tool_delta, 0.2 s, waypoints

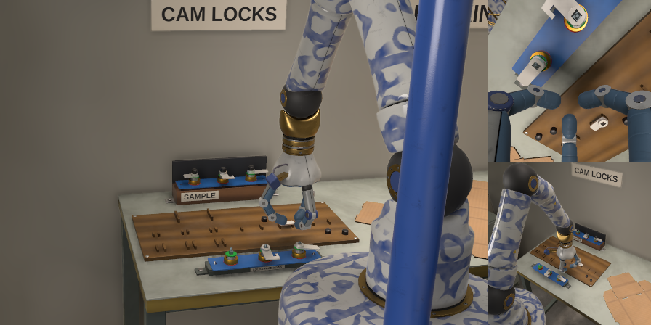R 114 575 1283, 0 100 0, -47 0 88, 24, tips 0 -20 132, 17 10 133, -17 10 133. Base. Camera 621, 1 33 94, 100 -3 0

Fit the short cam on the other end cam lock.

R475573503500500498500t500500500i500500500m500500500 B500500500
